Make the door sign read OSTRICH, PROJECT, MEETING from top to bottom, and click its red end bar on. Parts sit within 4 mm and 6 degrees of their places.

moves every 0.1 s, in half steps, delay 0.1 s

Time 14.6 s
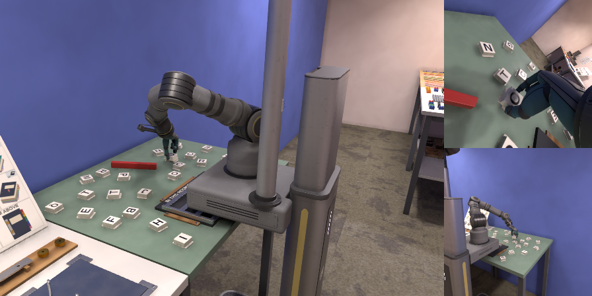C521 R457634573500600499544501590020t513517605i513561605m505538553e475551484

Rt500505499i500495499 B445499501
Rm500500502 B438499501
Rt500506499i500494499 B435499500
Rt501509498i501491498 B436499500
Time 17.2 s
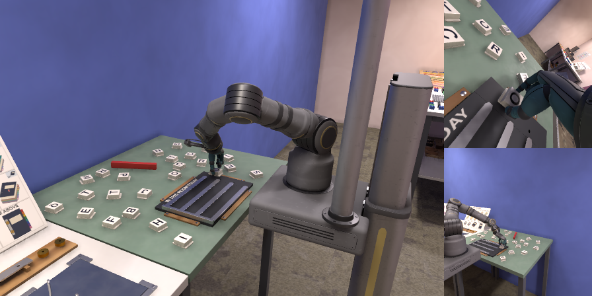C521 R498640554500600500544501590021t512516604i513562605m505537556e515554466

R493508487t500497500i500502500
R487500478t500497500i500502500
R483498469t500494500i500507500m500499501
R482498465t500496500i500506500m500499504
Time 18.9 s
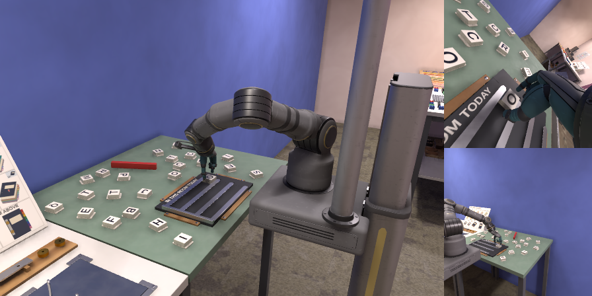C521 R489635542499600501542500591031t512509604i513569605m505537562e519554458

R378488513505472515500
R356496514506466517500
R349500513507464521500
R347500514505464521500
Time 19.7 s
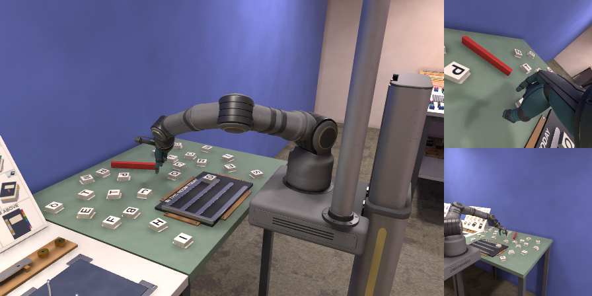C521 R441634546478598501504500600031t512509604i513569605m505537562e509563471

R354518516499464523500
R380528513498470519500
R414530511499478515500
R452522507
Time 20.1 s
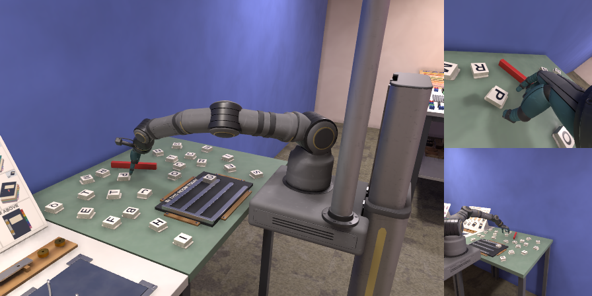C521 R419638548469595496486500599031t512509604i513569605m505537562e503571485

hold
hold
hold
R500500502
hold
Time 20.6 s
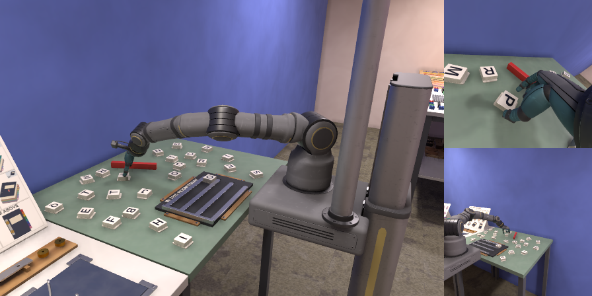C521 R416639548467594495484499599031t512509604i513569605m505537562e503573487

hold
R498512502498500500500
R495524503498500502500t500503500i500497500
R493530504t500505500i500495500
R492524502t500505500i500495500
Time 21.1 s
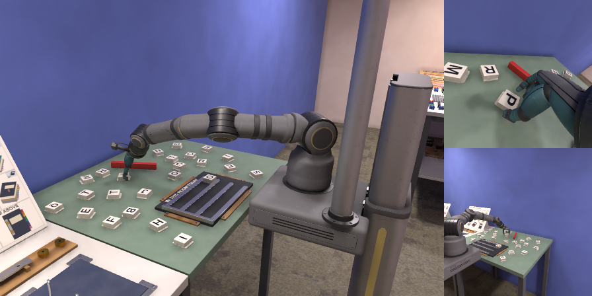C521 R415642548466594495484500599028t512511604i513567605m505537562e503575488

R496516501498500500500t500505500i500495500
R498508500t500504500i500495500
Rt500501500i500499500
R500498500t501511499i501488498m500500499
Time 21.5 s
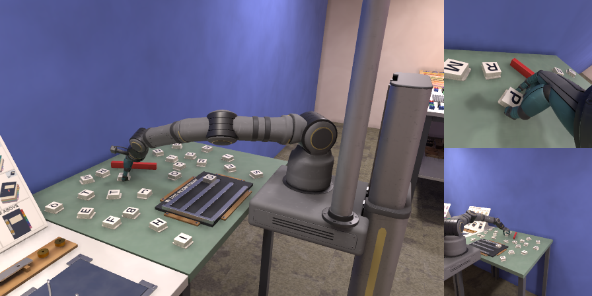C521 R414644548466594494484500599021t512515604i513562605m505537562e502577489

R500482500t503526493i504474492m500500497
R504462501500498500500t504536486i506465484
R521450503500484500500t503530489i504471488m500500497
R544452506500468500500t502525492i502475491m500500497
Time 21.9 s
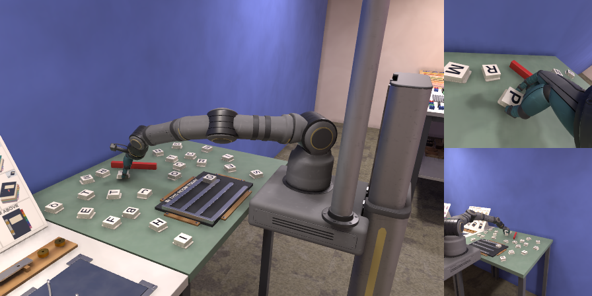C521 R414641548466594494484501599018t513518604i513560605m505537560e502576489

R571466507500450500500t501519495i503482495
R587478503498438498500t501514497i503486497m500500497
R593484502500430498500t501509498i502491498
R590486498500430498500t500507499i501493499m500500498
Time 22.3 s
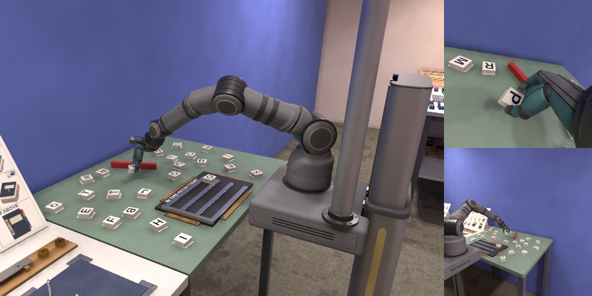C521 R428636549470594482452502588019t513517604i513560605m505537556e510548499

R582484498500432500500t500505499i500495499m500501498
R578486499500434502500t500504499i500496499m500501500
R582488502498430502500t500504500m500500501
R597492505498420500500t500507499i501494499m500499502e635514646
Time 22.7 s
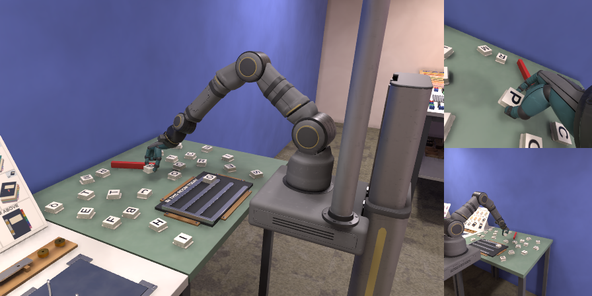C521 R441635548478594475426501567020t513516604i512561605m505537555e524539521

R612492506496410501500t501512498i502489498m500500501e639528627
R626494506496400501500t501517496i502484496m500500499e631538602
R634496505497394503500e614542577
R640498503496390501500i502485497m500500498e590540556
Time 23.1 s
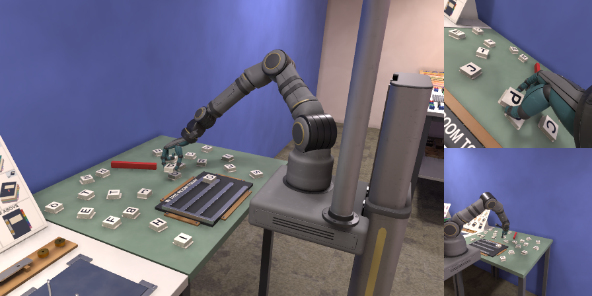C521 R463634548496594467401501513019t512517604i512560605m505537555e551543545

R642500503496388501500t501514497i502486497
R644500501496388499500t501512498i502487498m500501498
R644502501497390497500t501511498i501489498
R646506500497390497500t501509499i501490498
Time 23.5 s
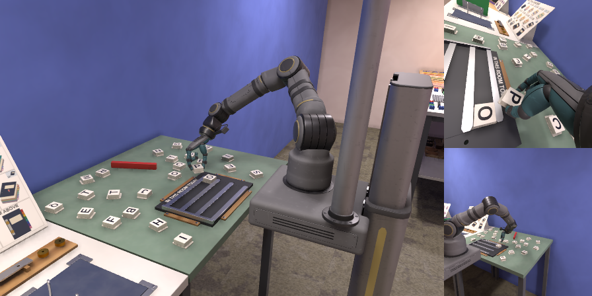C521 R484633548514594470410500457019t512517604i513561606m505538553e560547550

R637510500497396497500t501507499i500493498
R613516501497414497500t501506499i500494499m500500501
R580518500497440497500t500505499i500496499m500499502
R545516500499466496500m500499503
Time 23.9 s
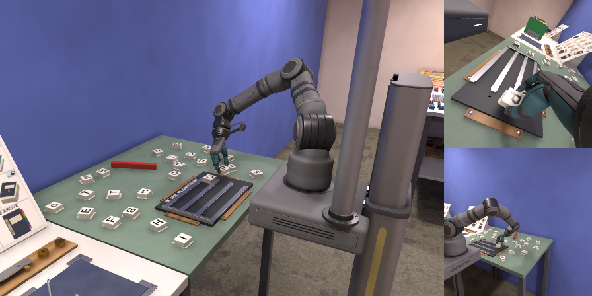C521 R507635548528594483450500413020t513516604i512561605m505538554e563549552

Rt500506499i501494499
Rt501509499i501491499
R502500502t501513498i502487498m500500499
R500500502500500498500t501514497i502487497
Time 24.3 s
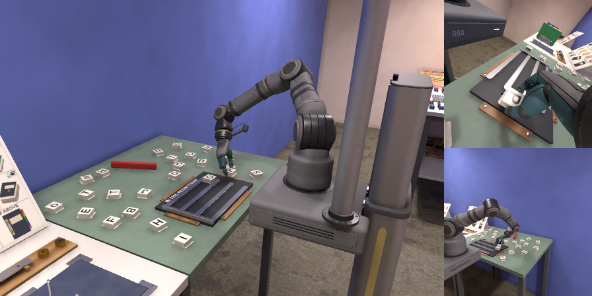C521 R510637548531594485456500410019t512517604i513561606m505537555e563550552

Rt501511498i501489498m500500498
Rt501508498i501492498m500501498
R500502500t500505499i500495499m500501500
R500514498t500504499i500496499m500500502
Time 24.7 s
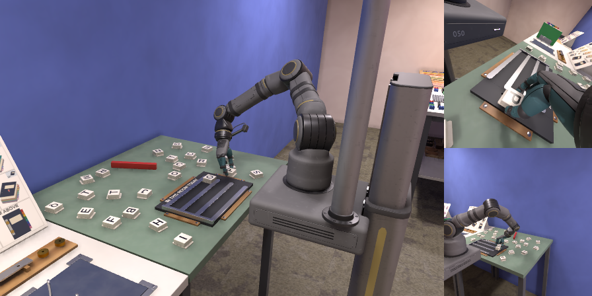C521 R510637548531594485456500410020t512516604i513561605m505538553e563550552

R497528497500502500500t500503500i500497500
R497532495t500501500i500499500m500500499
R496526493t500499500i501500500
R495514489i500501500
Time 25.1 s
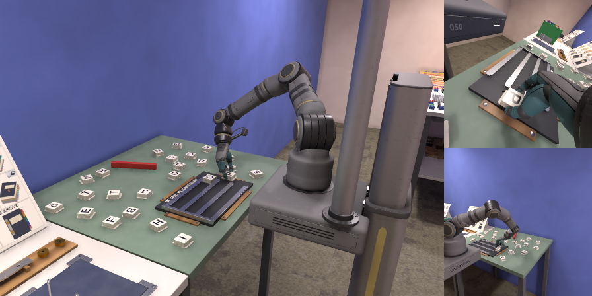C521 R509641548531594485455500411022t512515604i513562606m505538554e562553553

R492504483t500498500i500502500
R486498476t500498500i500503500
R483498469t500494500i500507500m500499502
R480498464t500495500m500499505
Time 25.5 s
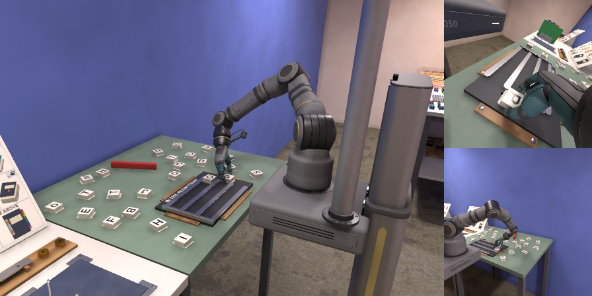C521 R508642544531594485455500411026t512513604i513565606m505537554e561552553

R481500461m500499506
R479498462t501499500m500500505
R481500463m500500504
R486498474m500500503
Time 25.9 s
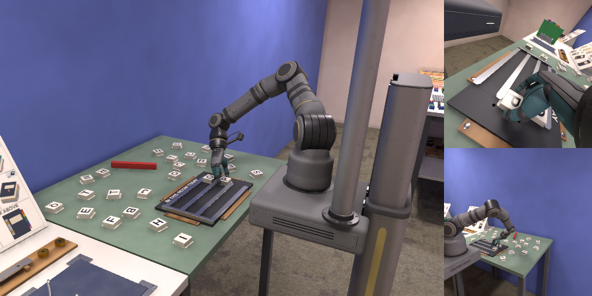C521 R504642538531594485455501411031t513509604i513569606m505536560e558551552

hold
hold
hold
R500496500
R500482500
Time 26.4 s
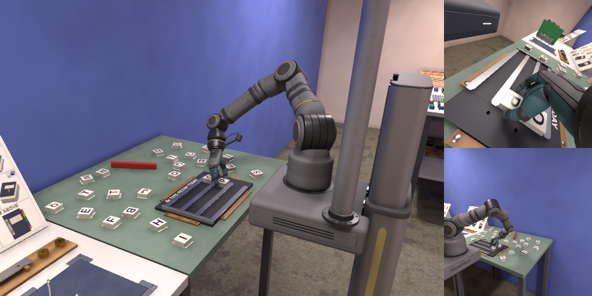C521 R503642536531594485455500411031t513509604i513569606m505536562e558551552

R499464504500502500500
R494456520501512504500
R487460542504528507500
R473476574507550513500
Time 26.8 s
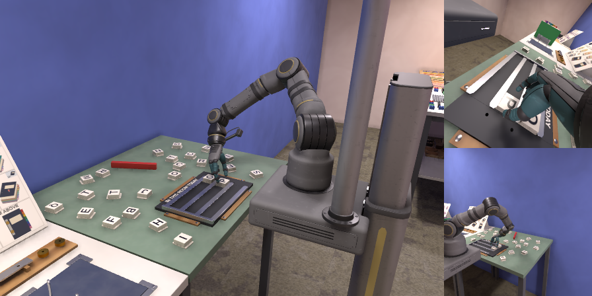C521 R503636537529594484452500412031t513509604i513569606m505536562e559548551

R463488601512568516500
R457496618516582517500
R454498623520586516500
R454500625522588514500
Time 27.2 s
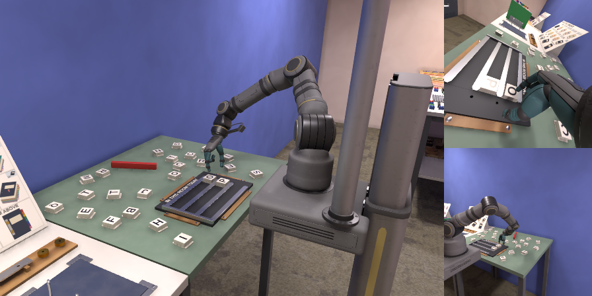C521 R496634554515597482422500437031t513509604i513569606m505536562e565547550

R454502623523586511500
R454510623525586509500
R453518617526584505500
R460526597521570503500
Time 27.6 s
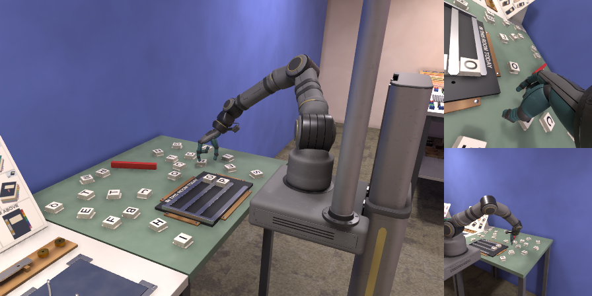C521 R487635577501600493401500488031t513509604i513569606m505536562e566545550

R471528570516550500500
R484522538511528502500
hold
hold
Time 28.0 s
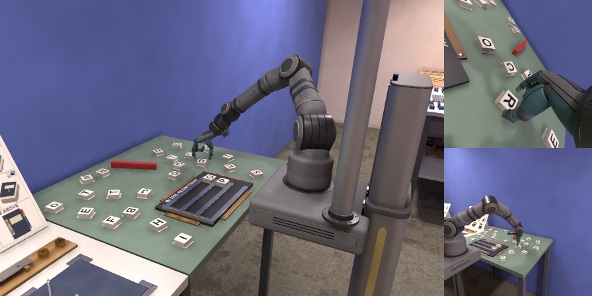C521 R483639586499600500401499511031t513509604i513569606m505536562e561546550

hold
R498500500
hold
hold
hold
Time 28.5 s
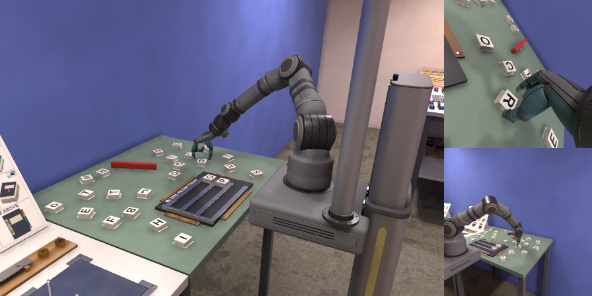C521 R483639587499600500401499511031t513509604i513569606m505536562e561546550

hold
R500500498
hold
R500500498
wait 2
R500510500500502498500
R500522500t500503500i500498500
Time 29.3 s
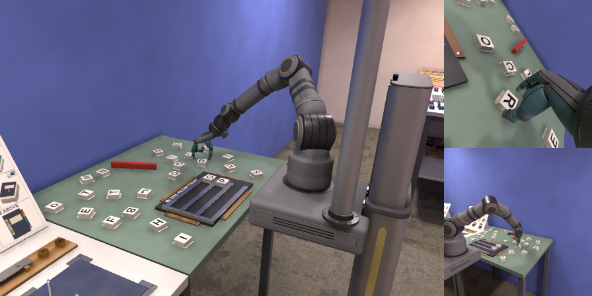C521 R483640586499600500401499511031t513509604i513569606m505536562e561546550

R500526500t500505500i500496500
R500524502t500505500
R500514500t500505500i500495500
R500510500t500504500i500495500
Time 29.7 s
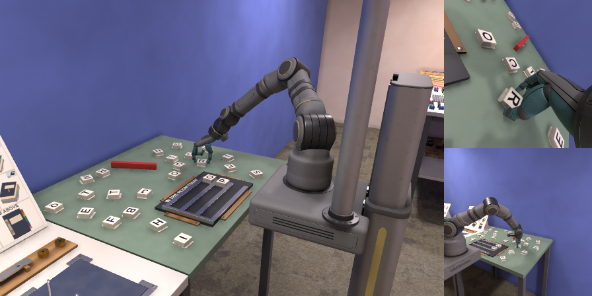C521 R483644586500600500401500512025t513514604i513566606m505536562e560548551

Rt500501500i500498500
R500498500t500510499i501489498m500500499
R500480500t502523494i503477493m500500498
R502462498500498500500t503531489i505469488m500500497
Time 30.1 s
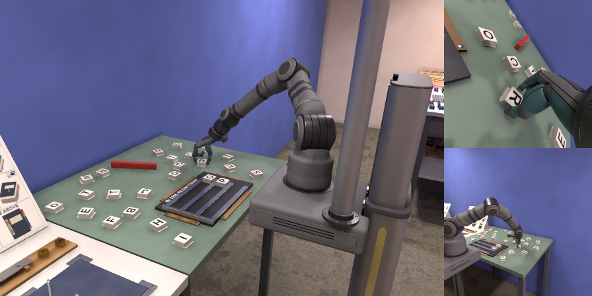C521 R483644586500600500401500512018t513517604i513561605m505536561e560548551

R513452483500484500500t502526491i503475491m500500497
R529454463500466498500t501523493i504477493m500500497
R551460433500436498500t500517496i503482496m500500497
R568468409500412500500t500512497i502487497
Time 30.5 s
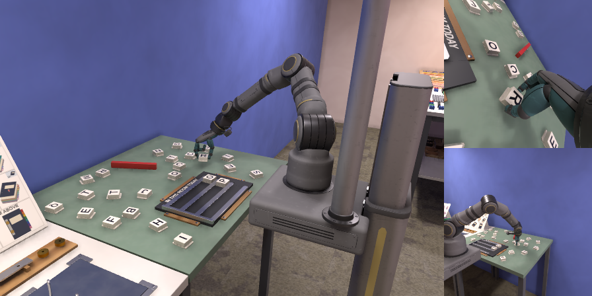C521 R487636581501600500400501496018t513518604i512561605m505536557e565544549

R580478392498396500500t500509498i502490498m500500497
R585490385498390500500t500506499i502492499
R585500385498390498500t500505499i501494499
R581508387498394498500t500505499i501495499m500501500
